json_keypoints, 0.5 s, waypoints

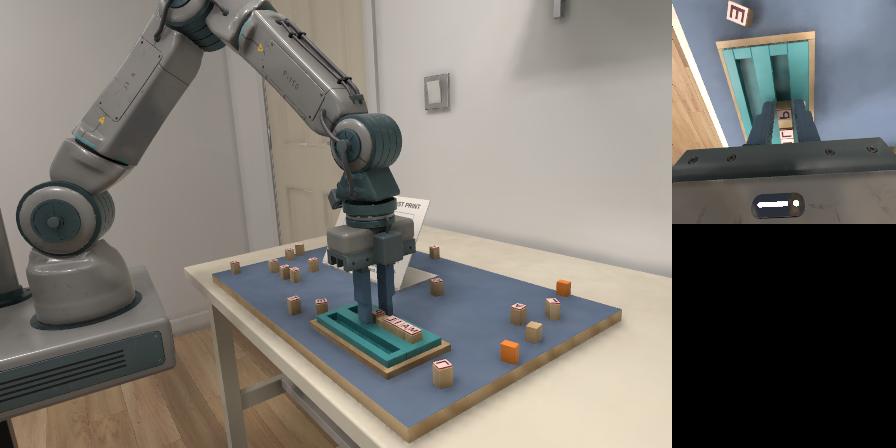R 409 -342 51, 0 1 -100, 100 6 1, 24. Base. Camera 109 -811 299, 46 86 -22, 87 -48 -7
{"arm": {"points": [408.0, -342.7, 171.1, 386.7, -343.3, 51.0, 430.4, -340.5, 51.2]}, "base": [0.0, 0.0, 0.000]}

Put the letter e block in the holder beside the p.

{"arm": {"points": [391.6, -306.3, 203.0, 369.1, -303.0, 82.8, 415.6, -308.1, 83.1]}, "base": [0.2, 0.0, 0.000]}
